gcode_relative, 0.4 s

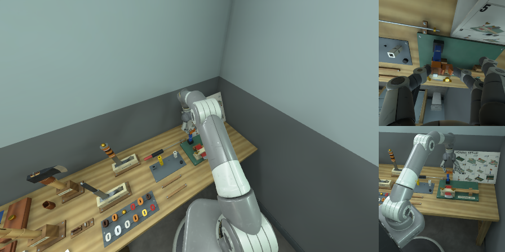R 671 213 174, -18 -20 -96, 70 -71 2, 47, tips 0 -36 176, 30 95 176, 0 34 178, -30 94 176. Base. Camera 20 165 917, 68 7 -73, 10 -99 0

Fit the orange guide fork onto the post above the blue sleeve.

G91 G1 X0.0 Y0.2 Z-11.8 A0.0 B0.0 C0.0 S32.2
